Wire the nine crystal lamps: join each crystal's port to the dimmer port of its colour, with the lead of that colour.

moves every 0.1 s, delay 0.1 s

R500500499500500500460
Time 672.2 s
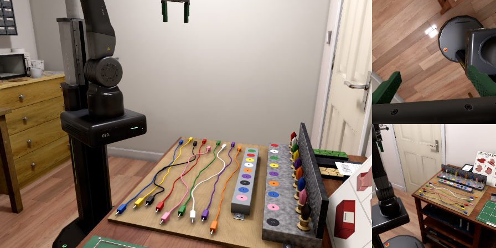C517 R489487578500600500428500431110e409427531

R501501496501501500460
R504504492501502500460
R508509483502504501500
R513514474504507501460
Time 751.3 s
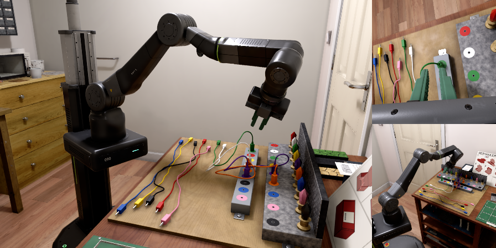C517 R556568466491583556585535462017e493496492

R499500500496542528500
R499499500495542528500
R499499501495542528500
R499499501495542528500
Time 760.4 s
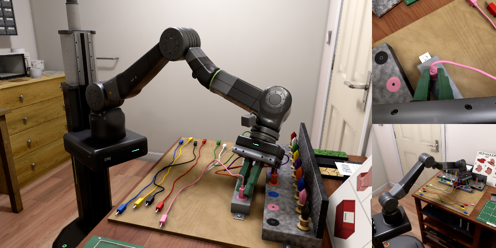C517 R534590401463583459426500567011e495506484

R500511501502500498500
hold
hold
R499506500501500499500
R499501500501500500500
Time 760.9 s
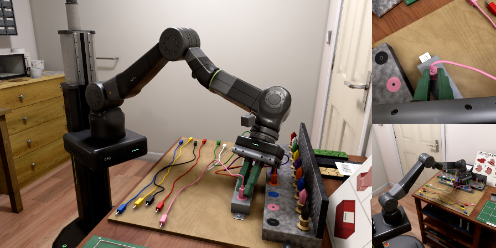C517 R534590401463583459426501567011e495507484

R499500500
hold
R499500500500500499500
hold
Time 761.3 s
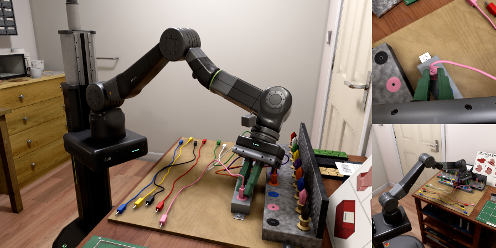C517 R534590401462583459426500567011e495506484

R499500500500500499510
R499500500500500499506
hold
R499500500500500500500
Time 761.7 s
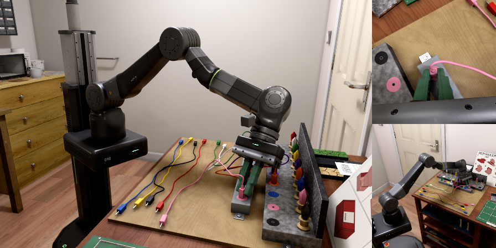C517 R534590401463583459426500567011e495506484

hold
hold
hold
hold
hold
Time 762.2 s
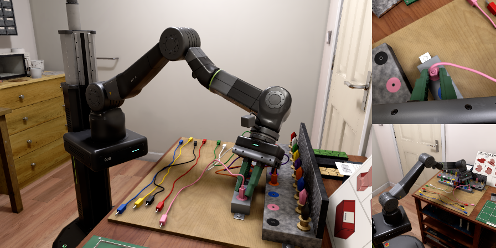C517 R534590401463583459426500567017e495506484

R501492502
R502484504
R503475505501497501500
R504469506503493503500
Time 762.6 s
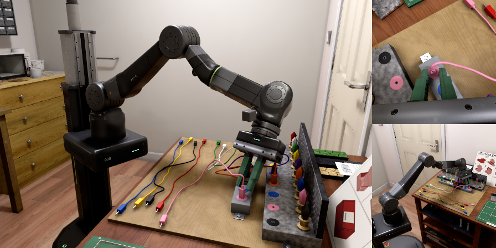C517 R535585402463583459426500567017e495505485

R505466507505489506500
R505468507507486507500
R504474505507484508500
R502482503507483508500
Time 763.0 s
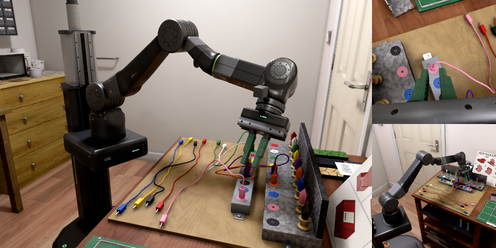C517 R538572404463584459415488552017e493500488

R501491502509479511500
R499496501512473513500
R499499500515467516500
R498499500517463518500
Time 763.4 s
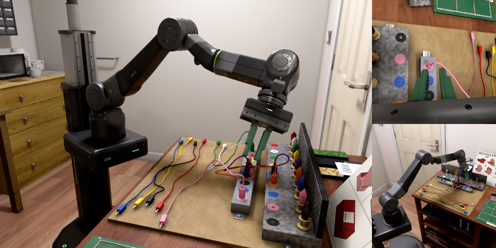C517 R538568405463584459407467516017e493499489

R499500501517461519500
R499500501517461520500
R499499500518460520500
R499499500518460519500
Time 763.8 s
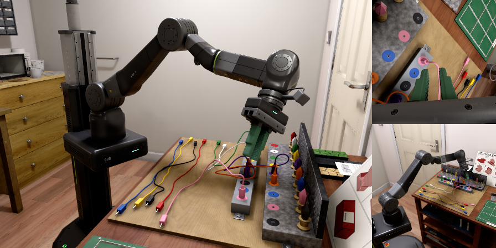C517 R538568405462583459430446454017e493499489

R498499500518461519500
R499499501517461520500
R499500500517460520500
R499500501518461519500
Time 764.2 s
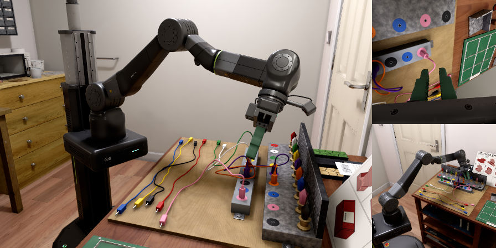C517 R538568405462583459487452413017e493500488

R499499500516465517500
R498499500513470514500
R490502502507476512500
R480504503501481510500
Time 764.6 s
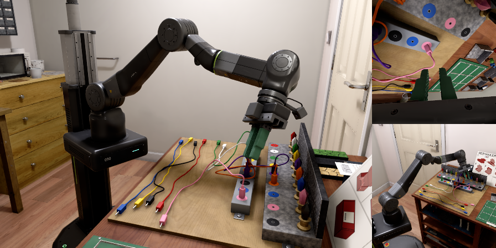C517 R537569405462583459541475412017e493499488

R469506505498483509500
R460508506497484508500
R457510506498484508500
R457510506498483509500
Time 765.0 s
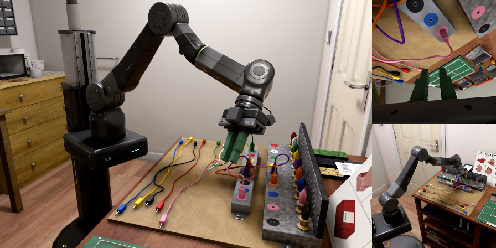C517 R523572407464577447565481427017e485488493

R457511506498483509500
R456511506498484509500
R457514504498484509500
R460517501498484508500
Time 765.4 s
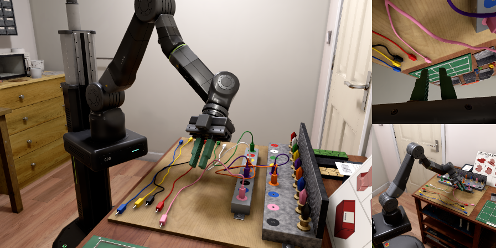C517 R505577409468570436584489447017e475478495

R463522498498485508500
R467525496498486507500
R476524496499489505500
R485517496500493504500
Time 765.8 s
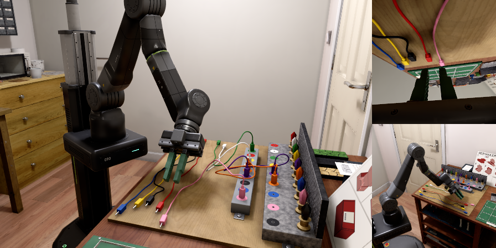C517 R490587408476565428594498466017e468476490

R493508497
R498502499500499500500
hold
R500499501
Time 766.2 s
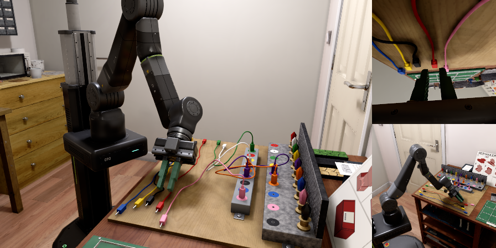C517 R487591407478565427596500471017e466477486

hold
R499501499
R498503496
R496506491
R495508487499499500500
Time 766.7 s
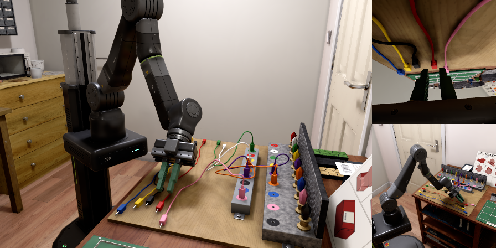C517 R487592406478565427596500471017e466478485

R495510486
R496510487
R497507490
R497504494
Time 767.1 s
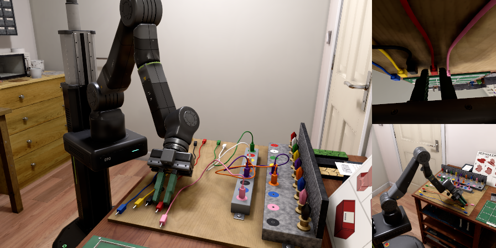C517 R485596400478564426596500472017e466482480

hold
hold
R500499501500500500483
hold
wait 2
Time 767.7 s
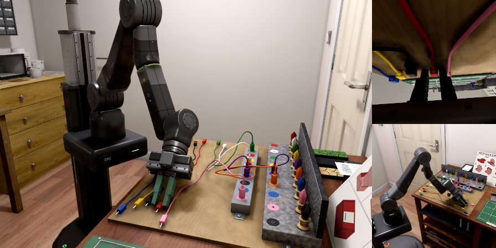C517 R485597399478564426596500472017e466483478

hold
hold
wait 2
R502494502501500500500
R504486505502499500500
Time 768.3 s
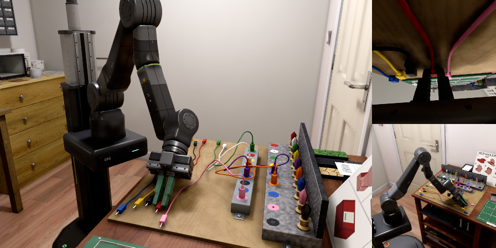C517 R485597399478564427596500472011e466483478

R508475511507498500500
R512467517513498499500
R518463523516498498500
R521466529518497499500
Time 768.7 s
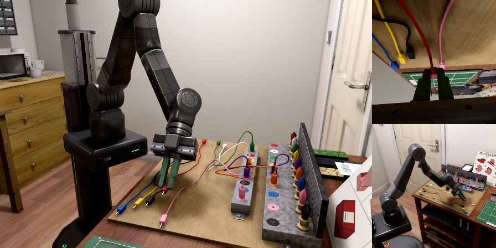C517 R489585404481574435597503474011e464475487

R523473535519496499500
R524479539520496498500
R525484541520497498500
R525488542520497499500
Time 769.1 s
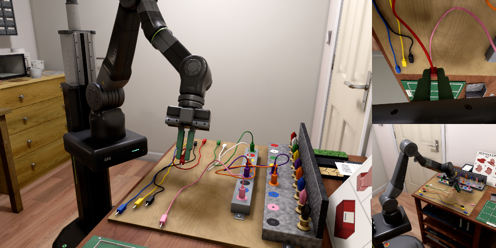C517 R500574419487589457598506481011e461467500

R524490541520497499500
R523490541519497498500
R523489541519497498500
R523490540520496499500
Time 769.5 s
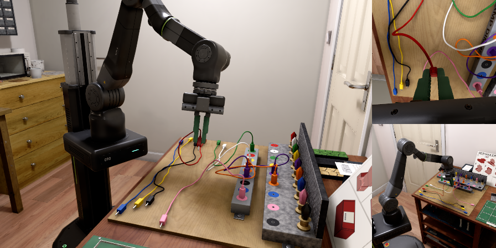C517 R511570437491598484599508488011e462466505

R524491539520496499500
R523491539519497498500
R524491539519497498500
R526492536520497499500
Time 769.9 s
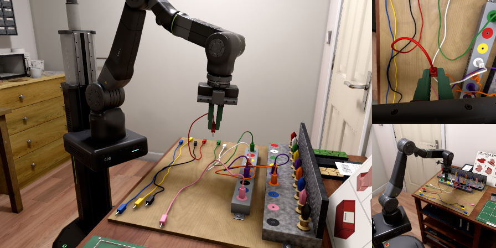C517 R522565454494599511600507497011e465467506

R531495530520497499500
R537497522519497499500
R542500510519497499500
R544505500520497499500
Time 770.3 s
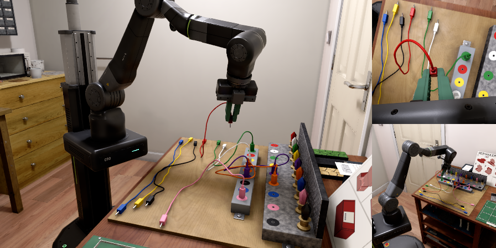C517 R537563466494592539600504504011e474474502

R537519493520497499500
R527532492518498499500
R513541494512499499500
R502542498506500499500
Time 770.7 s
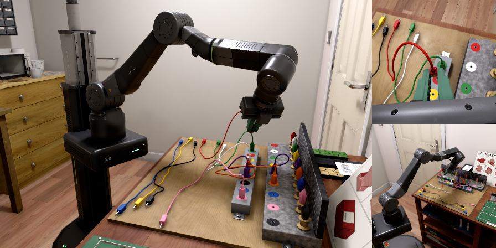C517 R553572463493578562600501509011e490495489

R498531500
R498520500500500500500
R499509500
R499503500
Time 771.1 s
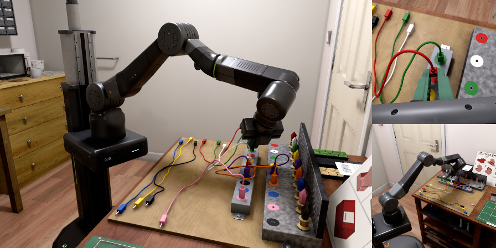C517 R553585463494576565600500510011e494503485

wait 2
R499500500
R499502500
R498503501
R498504501
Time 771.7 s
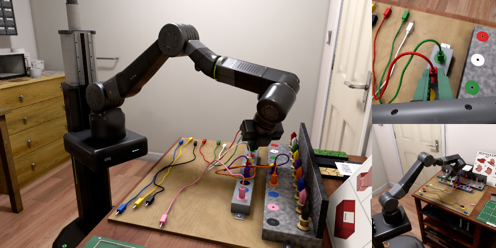C517 R553586463494576564600500510011e494503485

R499505500
R499507500
R499506500500500501500
hold
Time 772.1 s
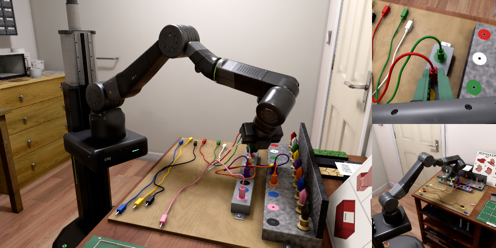C517 R553588463494576565600500510011e494504485

hold
R499504500
R499507500499500500500
R499509500
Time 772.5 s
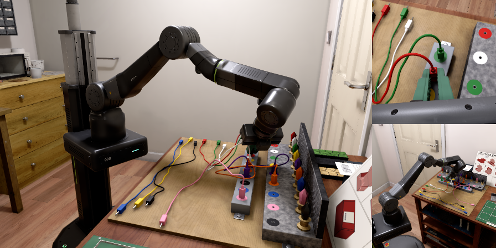C517 R553589463493576565600500510011e495505484

R499508500498500500500
R499510500497500500500
R499512500
hold
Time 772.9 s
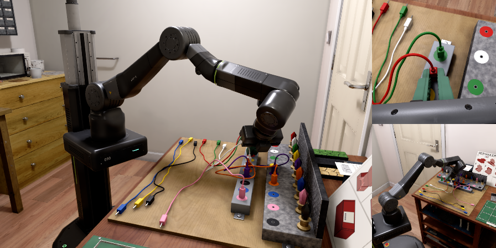C517 R553590463494576564600500510011e495506484

R499511500
R499506500498500500500
R498502500500500500500
R498501500
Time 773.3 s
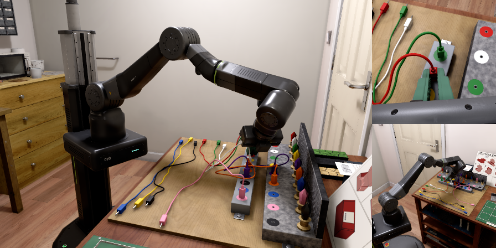C517 R553590463494576565600500510011e495506484

R498500500
hold
hold
R498500500499500500510
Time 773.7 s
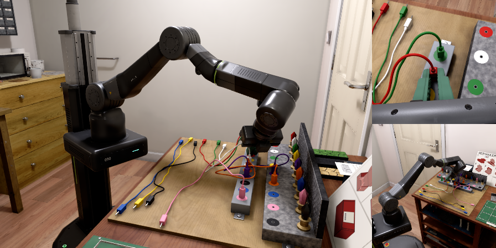C517 R553590463494576565600500510011e495506484

R498500500499500500506
hold
hold
hold
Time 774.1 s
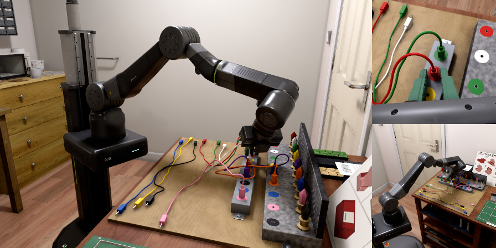C517 R552590463494576564600500509020e495505484

hold
hold
hold
R500493499
R500487497500501501500
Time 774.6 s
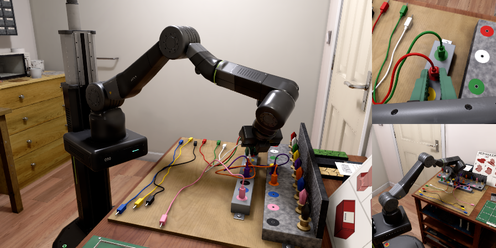C517 R552590463494576564600500510017e495505484

R499483495500504504500
R499482495501508506500
R499482496501511509500
R497484497500513511500
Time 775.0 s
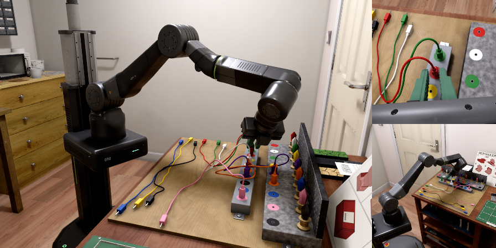C517 R553582461494575565600507501017e494504484

R497485498500515512500
R495486499501515512500
R494487501501514512500
R492487502501514512500
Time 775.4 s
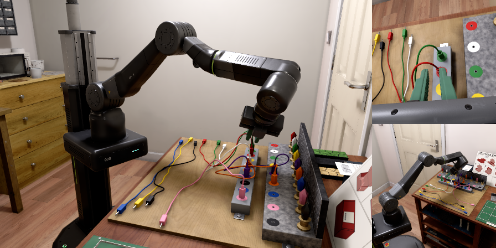C517 R551576460495574567595525480017e492502483

R490489503501514513500
R488491504501514513500
R487494506501514512500
R487495507501514512500
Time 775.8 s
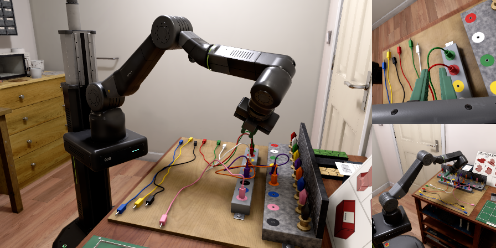C517 R547572461495572569582543461017e489498484

R487498508501514513500
R488499508501513513500
R488501508501513513500
R488501509501514513500
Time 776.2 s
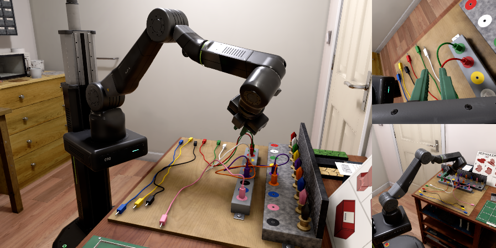C517 R542572465496570571562557447017e485493485

R487502509501514513500
R487502508501513513500
R488502508502513513500
R488503508502513513500
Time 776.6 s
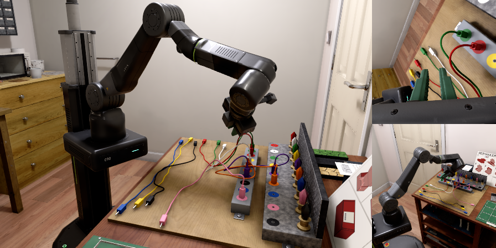C517 R537573468498568573537569437017e482489487

R488502508501513513500
R488502509501513513500
R488502509501513513500
R488503508501513513500
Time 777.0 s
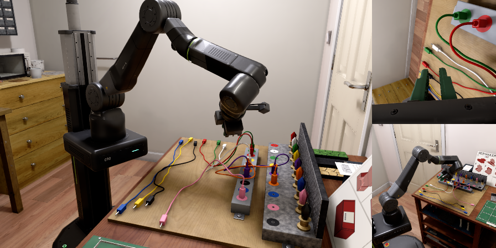C517 R532574472499566575509575434017e480486488

R488502508502513514500
R488502508502512514500
R488502509501512514500
R488502509501513513500
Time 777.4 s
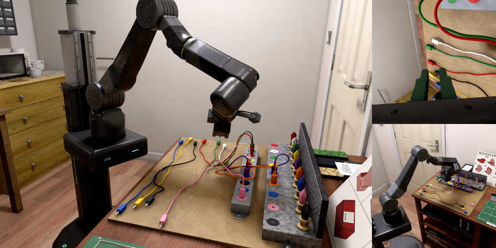C517 R527575475500564577481575437017e477483488

R488503509502513513500
R489504508502512514500
R489504508502512514500
R489503509502512514500
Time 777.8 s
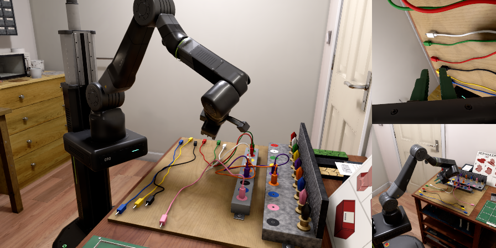C517 R522577479502562578454570445017e475481489

R488503509502512514500
R489504509502512514500
R490505508502512514500
R490505509502512514500
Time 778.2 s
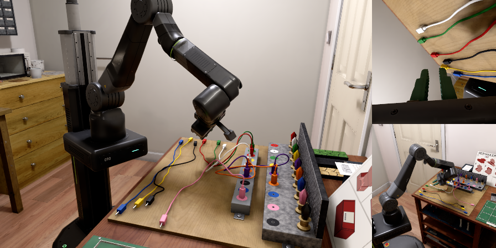C517 R518579483503560580431559458017e473479490

R490505509502512514500
R490506509502512515500
R491507509502512515500
R491507509502512514500
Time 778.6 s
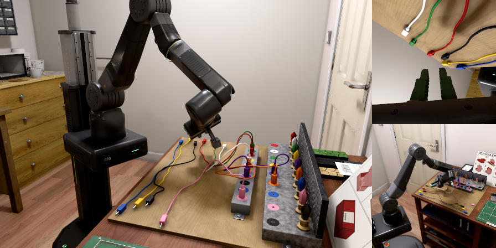C517 R514582487505559581413542475017e472478490

R492507509502511514500
R492508509502511514500
R493508509502512515500
R493508509502512515500
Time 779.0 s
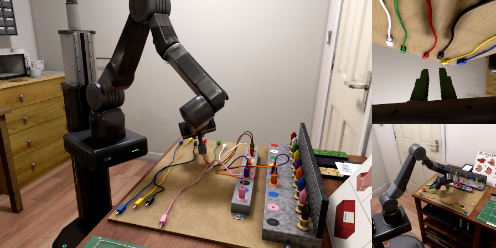C517 R510586490507557582403523492017e472478490

R494508508502511514500
R496508507502509512500
R497505504501505507500
hold
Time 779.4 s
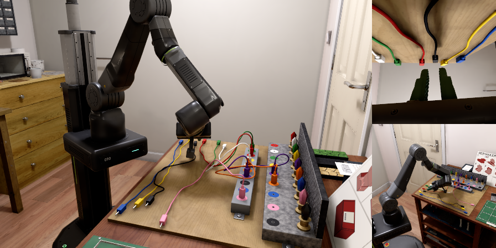C517 R509589494508556582400503508017e472479489

R499499501
hold
R499500501500500500500
R498502502500501501500
R498504504501502502500
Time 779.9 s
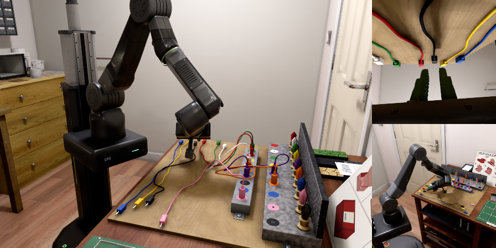C517 R508589494508556582400502508017e472479489

hold
hold
hold
R499501503
R499503506
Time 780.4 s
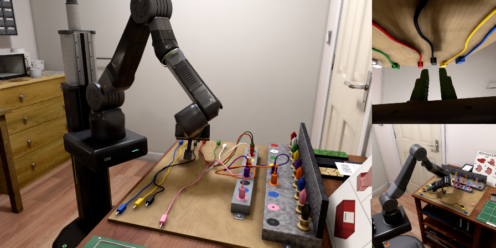C517 R508590495508556583400500510017e473480489

R500507510
R501509514
R501510516
R501510515
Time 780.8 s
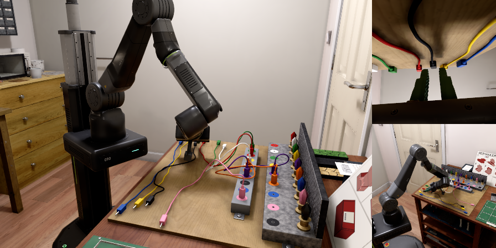C517 R508593499508556583400500510017e475480490

R500508511
R500504507
hold
R499500501
